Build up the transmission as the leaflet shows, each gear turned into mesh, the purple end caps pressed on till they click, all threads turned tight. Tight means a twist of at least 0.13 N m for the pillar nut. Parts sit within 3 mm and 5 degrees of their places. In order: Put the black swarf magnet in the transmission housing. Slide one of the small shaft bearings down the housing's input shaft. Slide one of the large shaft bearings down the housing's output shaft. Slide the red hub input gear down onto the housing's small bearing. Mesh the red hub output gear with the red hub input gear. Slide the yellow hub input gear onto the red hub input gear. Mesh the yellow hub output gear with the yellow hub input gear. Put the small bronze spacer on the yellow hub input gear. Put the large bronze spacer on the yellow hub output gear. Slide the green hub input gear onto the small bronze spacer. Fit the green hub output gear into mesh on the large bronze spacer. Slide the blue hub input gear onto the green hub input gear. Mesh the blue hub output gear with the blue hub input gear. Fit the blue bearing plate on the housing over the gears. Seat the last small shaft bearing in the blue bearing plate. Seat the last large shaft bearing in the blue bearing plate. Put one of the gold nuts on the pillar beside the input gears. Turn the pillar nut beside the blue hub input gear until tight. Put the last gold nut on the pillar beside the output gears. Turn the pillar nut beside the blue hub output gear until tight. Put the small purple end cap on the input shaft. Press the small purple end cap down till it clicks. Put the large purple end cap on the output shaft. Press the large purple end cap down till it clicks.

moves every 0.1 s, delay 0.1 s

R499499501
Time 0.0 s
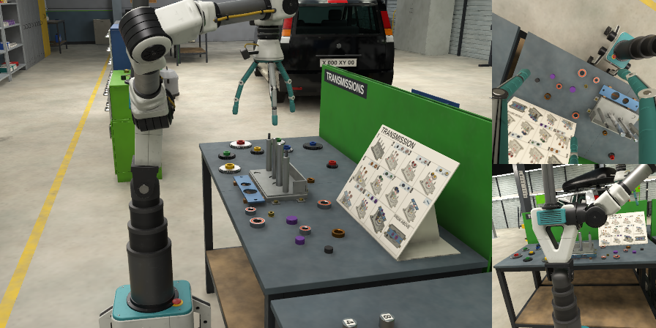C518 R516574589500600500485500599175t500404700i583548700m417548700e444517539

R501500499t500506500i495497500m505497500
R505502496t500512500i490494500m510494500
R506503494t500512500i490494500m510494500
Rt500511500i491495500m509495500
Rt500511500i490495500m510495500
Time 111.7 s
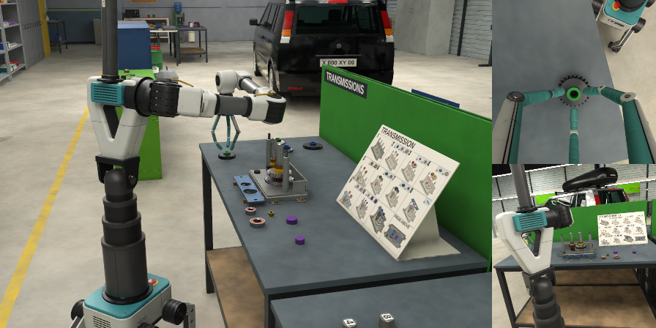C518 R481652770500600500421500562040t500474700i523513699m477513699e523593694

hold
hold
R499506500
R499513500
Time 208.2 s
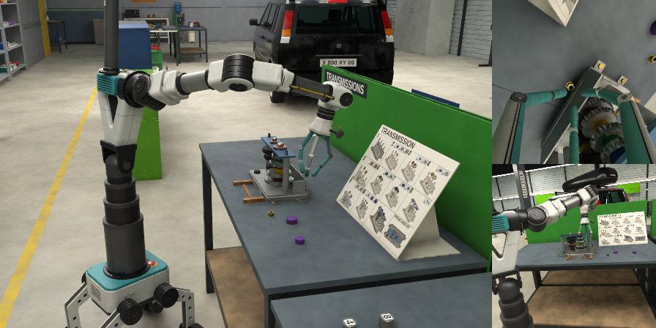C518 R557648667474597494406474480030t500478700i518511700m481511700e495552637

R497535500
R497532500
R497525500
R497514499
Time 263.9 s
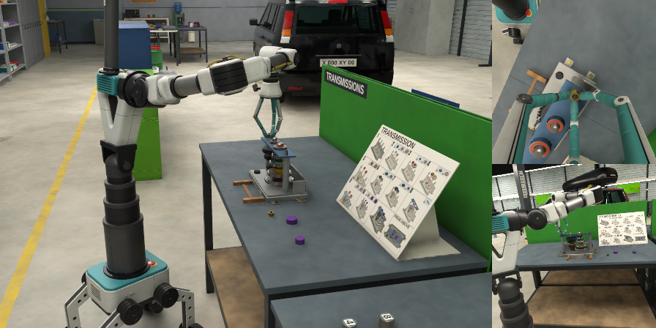C518 R525621707500600500597500522011t500487699i511511699m493505699e487553626

R498487501i499493499
R497485501t500505499m503497499
R498486501i498494498
R498491500i497499499m502499500
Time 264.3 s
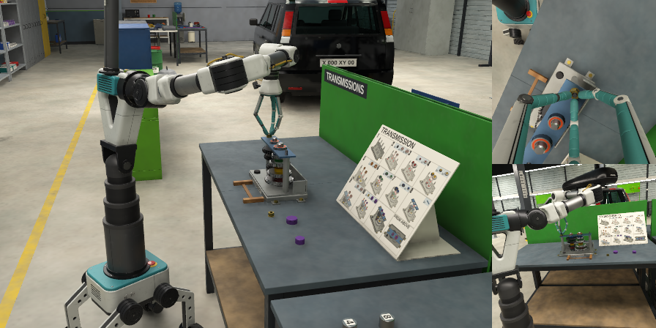C518 R525618707500600500598500522005t500491699i512506699m496503698e487552627

Rt500501500
Rt500503501i498500501m502499501
hold
Rt500504500i498499501
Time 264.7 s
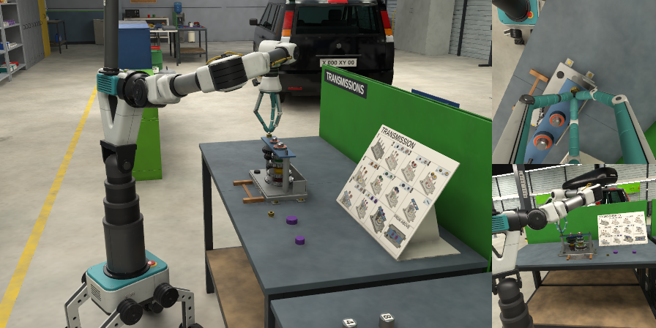C518 R524616707500600500598500522002t500492699i509505698m497502699e486551627

Rt500505500i497498501
Ri496498500
Ri495497499
Rt500505498m505496498
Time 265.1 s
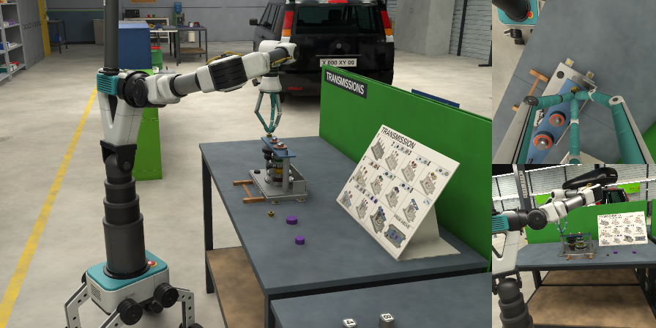C518 R524616707500600500598500522000t500495701i507504700m496504700e487551627

Rt500506498i495497498m506495498
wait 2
Rt500505498m505496497
Rt500500499i499500499m500498498
Rt500491499i506504499m492503499
Rt500486499i510506499m487506499
Rt500487500i510506500m488506500
Rm493504500
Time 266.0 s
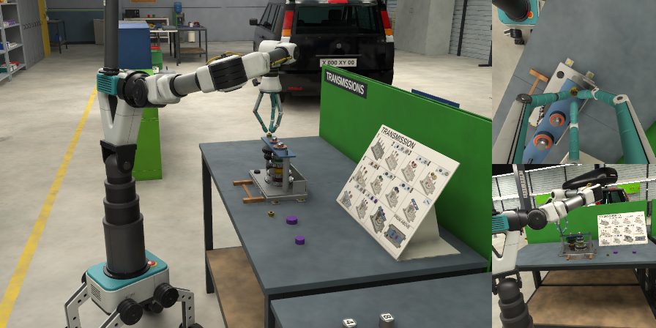C518 R524616707500600500598500522019t500484699i514508699m487508699e487551627

hold
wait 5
R498503501
R498507501
R498512500
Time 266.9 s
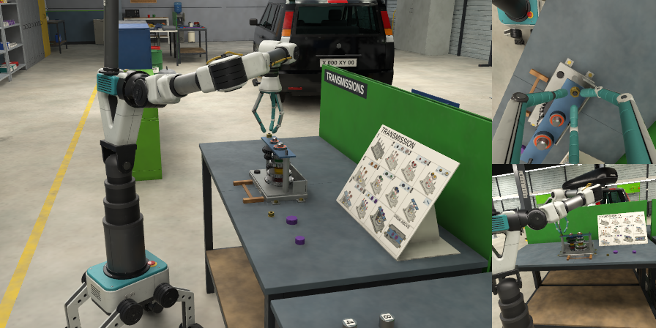C518 R524617707500600500598500522028t500480700i517510699m482510699e487551627

R499512500
R499509500
hold
hold
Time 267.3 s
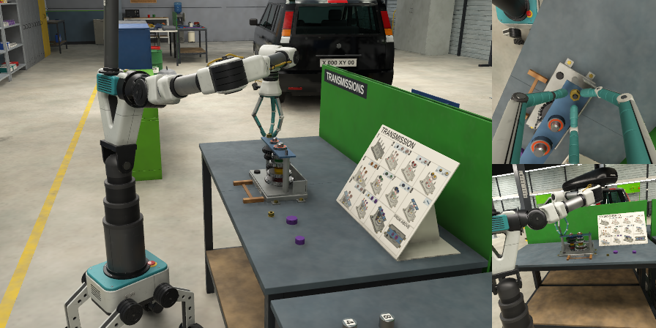C518 R524621707500600500597500522028t500480700i517510699m482510699e487552627

hold
hold
R498499500500482500500t500506500i496498500m504498500
R498499500500466500500
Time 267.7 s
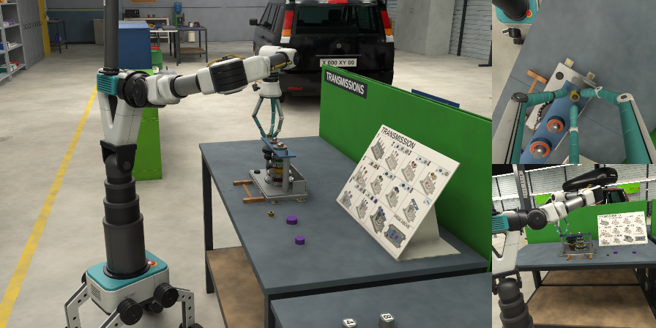C518 R524621707500600500597500523027t500480700i517510699m483510699e487553627

R498499500500466500500t500506500i496498500m504498500
R499498500500479500500t500506500i501500500m504498500
Rt500506500i501500500m504498500
Rt500501500m504497500
